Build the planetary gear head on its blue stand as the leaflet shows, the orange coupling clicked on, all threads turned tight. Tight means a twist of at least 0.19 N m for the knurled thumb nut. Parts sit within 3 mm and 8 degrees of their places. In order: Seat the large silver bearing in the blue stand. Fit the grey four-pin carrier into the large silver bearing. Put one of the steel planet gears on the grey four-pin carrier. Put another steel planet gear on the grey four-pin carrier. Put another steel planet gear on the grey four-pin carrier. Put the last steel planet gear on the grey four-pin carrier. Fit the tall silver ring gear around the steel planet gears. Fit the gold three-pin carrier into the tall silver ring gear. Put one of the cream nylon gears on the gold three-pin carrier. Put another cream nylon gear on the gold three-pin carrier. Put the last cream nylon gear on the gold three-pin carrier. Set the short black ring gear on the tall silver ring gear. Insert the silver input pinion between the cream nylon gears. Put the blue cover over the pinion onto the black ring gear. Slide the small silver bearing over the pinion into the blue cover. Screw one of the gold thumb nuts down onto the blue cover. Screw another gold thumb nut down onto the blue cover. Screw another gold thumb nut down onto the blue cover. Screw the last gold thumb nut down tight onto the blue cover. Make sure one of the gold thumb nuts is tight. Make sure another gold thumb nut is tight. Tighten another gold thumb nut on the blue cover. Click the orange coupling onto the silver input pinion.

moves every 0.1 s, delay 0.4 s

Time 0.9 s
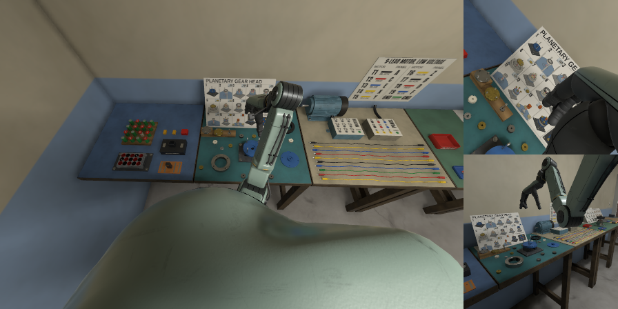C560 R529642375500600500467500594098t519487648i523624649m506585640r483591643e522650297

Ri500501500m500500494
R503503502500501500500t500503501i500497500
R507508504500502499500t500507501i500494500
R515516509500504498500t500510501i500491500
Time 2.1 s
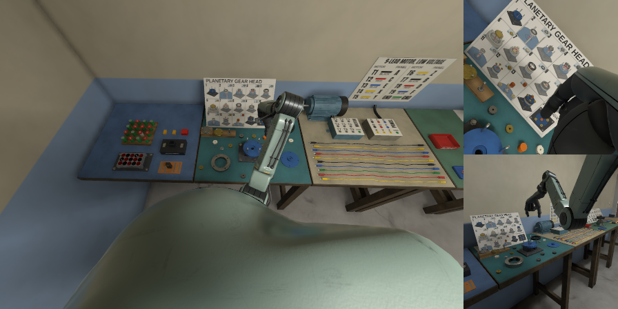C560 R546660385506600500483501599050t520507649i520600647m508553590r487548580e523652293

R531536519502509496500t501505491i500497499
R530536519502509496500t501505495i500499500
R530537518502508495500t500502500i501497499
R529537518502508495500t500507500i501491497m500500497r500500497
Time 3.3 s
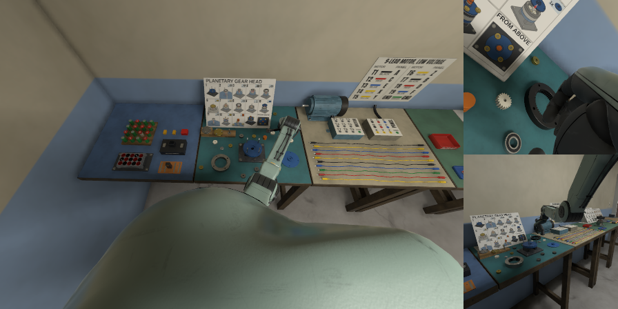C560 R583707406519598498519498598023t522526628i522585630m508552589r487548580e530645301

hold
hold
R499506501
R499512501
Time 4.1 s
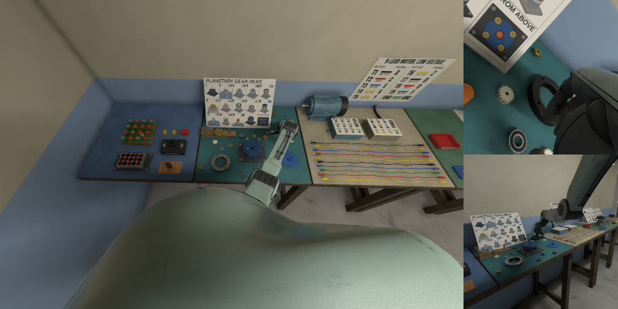C560 R585715408521598499520497598025t522526628i522587631m508552590r487548580e531643304

R500507500t501505500i501495500
hold
Ri501495500
R500500500t500502500i500495500
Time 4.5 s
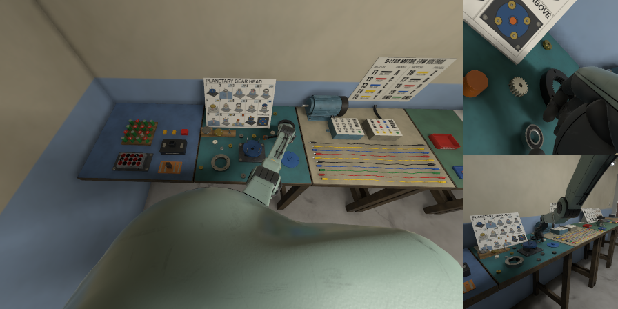C560 R585722408521598499520497598025t522526628i522587631m508552590r487548580e532641305

Ri500495500
Rt500502500i501495500
Rt500503500i501495500
Rt500504500i500499500
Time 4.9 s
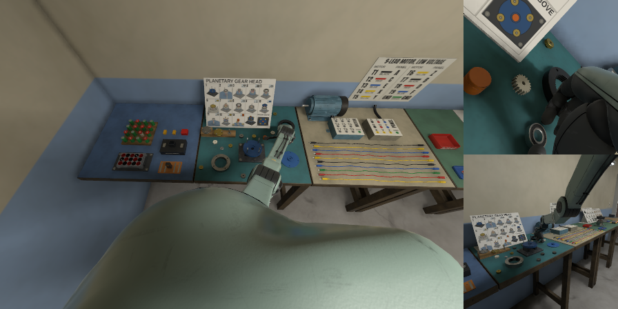C560 R585724408521598499520497598016t523531628i523580631m508552590r487548580e533640306

Rt500502499i500497498m500500499r500500499
Rt500503498m500500497r500500497
R500501500t500504498i501495498m500500496r500500496
Ri501494498m500500496
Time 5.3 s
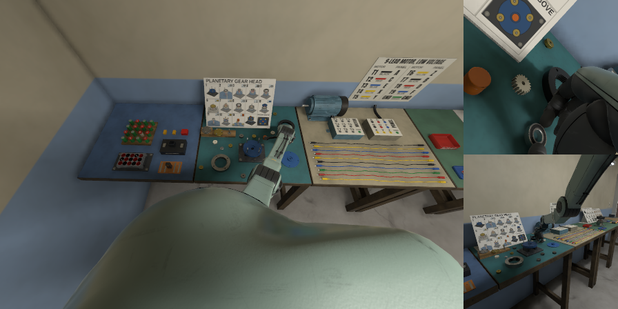C560 R585723408521598499520496598013t522533629i524577631m508552590r487548580e533640306

R500499500t500505498i501493498m500500496r500500497
R500493500m500500496r500500497
R499485499t500506498i501492497m500500496r500500497
R494478497t500506497i501491496m500500497r500501497
R487474494t500507497i502491496m500500497r500501497
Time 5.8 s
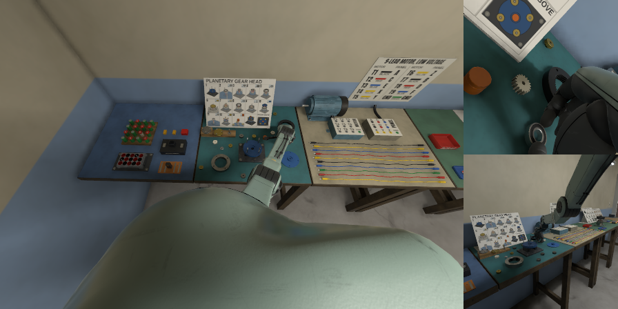C560 R585723408521598499520496598012t523533629i523577631m508553586r487548576e533640306

R479473490
R474473488500501500500t500508496i502490495m500501497r500501498
R471472486
R467471484t500509496m500501498r500501498
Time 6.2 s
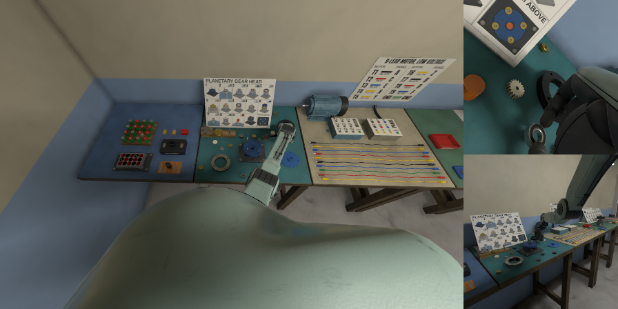C560 R583716407522598499520496598012t523533629i523577631m508553581r487549572e529645301

R463471482499501501500
R459472481m500500499r499501498
R457476480499501500500
R456482478499501500500
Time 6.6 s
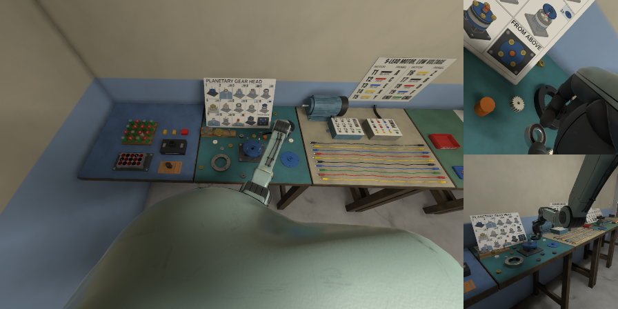C560 R573705402522598500521495598012t523533629i523577631m508553578r487550570e523652294

R457491479499501501500
R463504483499501501500
R472518487
R483530492
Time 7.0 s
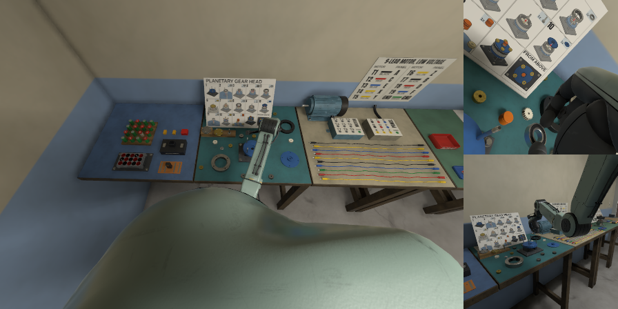C560 R553692393522598500522495597013t522533629i523577631m508554576r486551567e512659282

R492534497
R497528499
R499517500
R500507500
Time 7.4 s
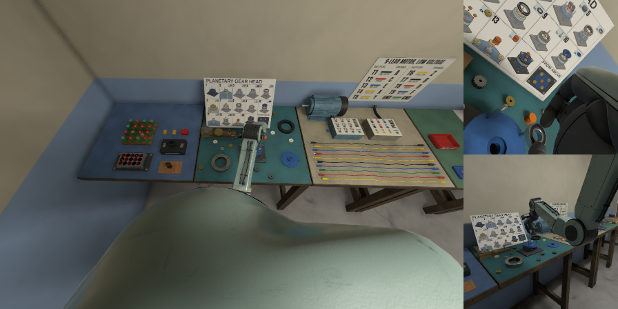C560 R540694386522598499524496597012t522533629i523577631m508554576r486551567e507662276

R500501499
hold
hold
R500501500500502495500
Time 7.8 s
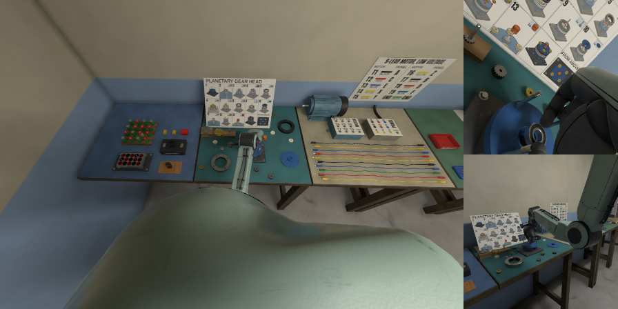C560 R537706385521598498524497597012t522533629i523577631m508554576r486551567e506663272

R499502500499504492500
R499502500499503494500
R499502501
R500503500
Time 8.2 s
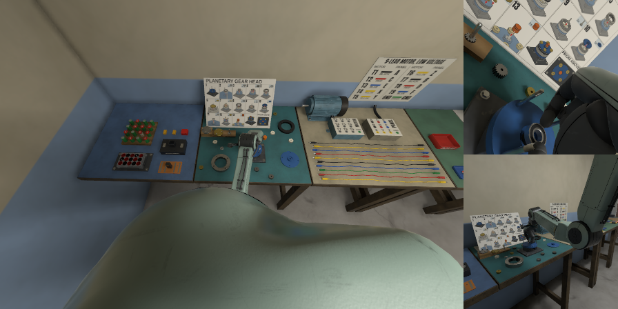C560 R538706385522598499524496597012t522533629i523577631m508554576r486551567e505663272

R500504500
hold
R499501499
R498500500
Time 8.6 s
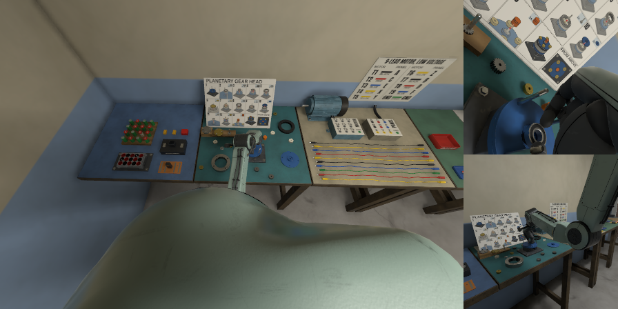C560 R538707385529596497527495596012t522533629i523577631m508554576r486551567e505663272

R499501501
hold
R500501500
R500501499
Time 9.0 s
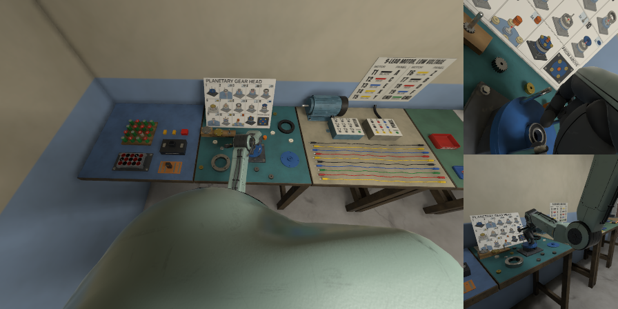C560 R537708385529596497527495596012t522533629i523577631m508554576r486551567e504663272

R500502499
hold
R500501500
hold
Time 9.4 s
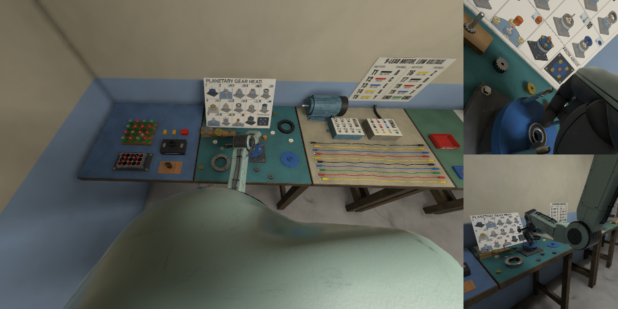C560 R537709385529596497527495596012t522533629i523577631m508554576r486551567e504663272

hold
R500501500t501507497i502492497
R500502500t500502499i500497499
Rt500499500i499500500
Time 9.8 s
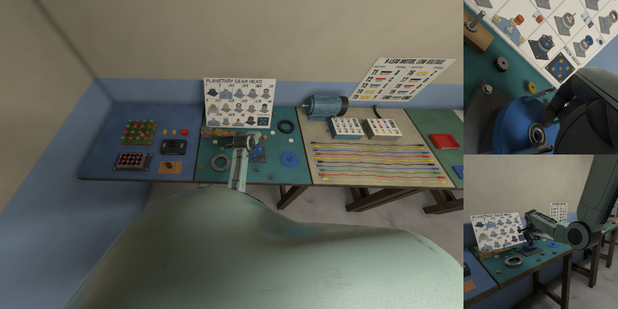C560 R537710385529596497527495596012t522533629i523577631m508554576r486551567e504663272

Ri500501500
Rt500498500
Ri500502500
Rt500496501i499505500
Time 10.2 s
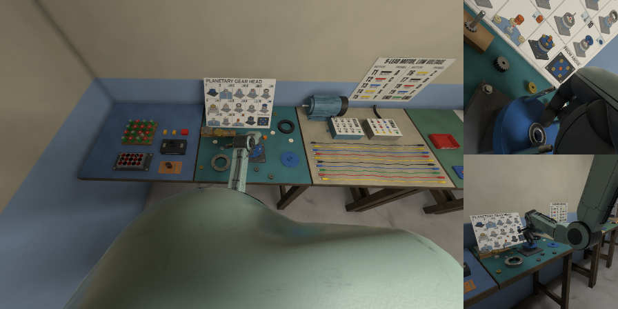C560 R537710385529596497527495596012t522533629i524577631m508554576r486551567e504663272

R500500500t500494501i498508500m500499504r500499503
R500492500i499508500m500499508r500499506
R500482500t501495500i500503499m500498509r501499506
R500468500t500500499i500499499m500500507r501499507
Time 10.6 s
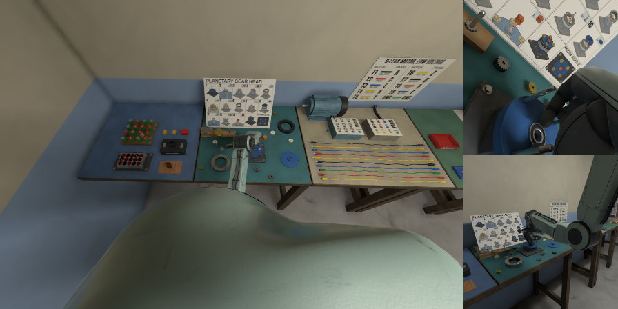C560 R537710385529596497527495596014t522532629i524578631m508554576r486551567e504663272

R500460500t500503499m500500505r500499506
R500465500r500499505
R500476500i500499500m500500502
R500487500
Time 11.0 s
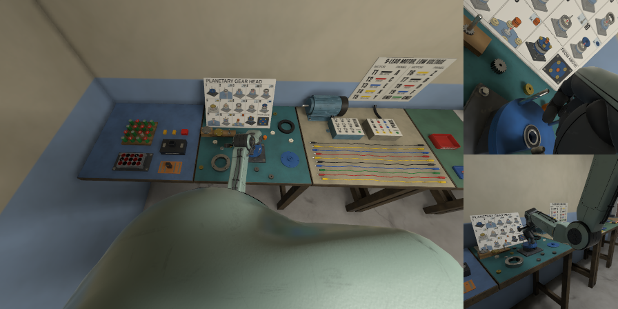C560 R537706385529596497527495596023t522526629i522585631m508552584r486550573e504663272

hold
hold
hold
Rt500499502i500501503m500500502
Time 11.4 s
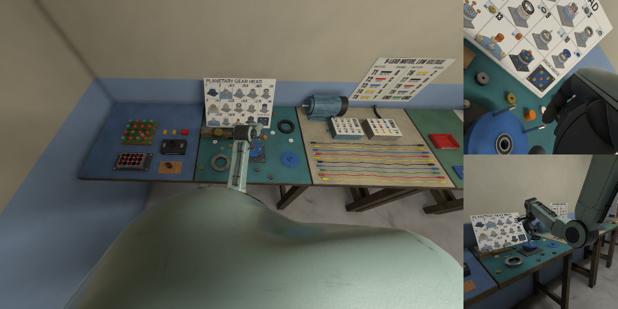C560 R537692385529596497527495596019t522529629i523584630m508552589r486549579e505662275

Rt501494510i500510513m499501514
Rt501478519i502525519m498512537
Rt501467517i503535514m499545554
Rt498467508i506529505m501569543
Rt497480501i507515500m502551521
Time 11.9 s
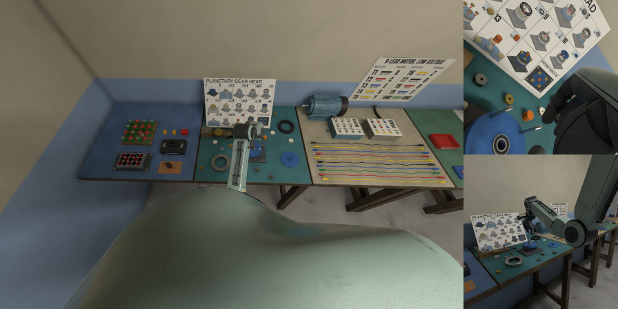C560 R537691385529596497527495596020t522529630i523584632m508552591r487549579e505662276

Rt497492499i505505499m502529502
Rt498497499m501512500
hold
Rm500504500
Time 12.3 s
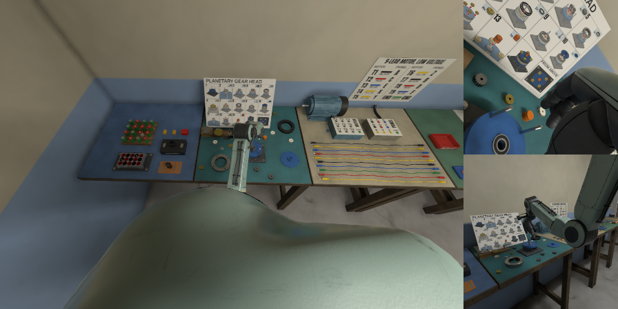C560 R537691385529596497527495596109t521490648i528624649m507614650r487549579e505662276

Rt500502501i500499501
R497499502t500508501i500493501m500496500
R492496505500498501500t500511501i500489501m500493500
R481496510499495502500t500511501i500490500m500490500
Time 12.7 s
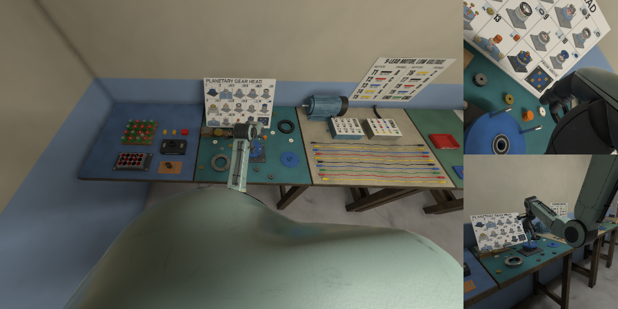C560 R537691385529596497527495596115t520488648i531625649m508625650r487549579e505662276

R469499516499493504500t500507500i500494498m500489500
R461503520499492505500t500506500i500495499m500489500
R458505522499491505500i500492500m500489500
R457506522500490505500t500502498i500495500m500490500
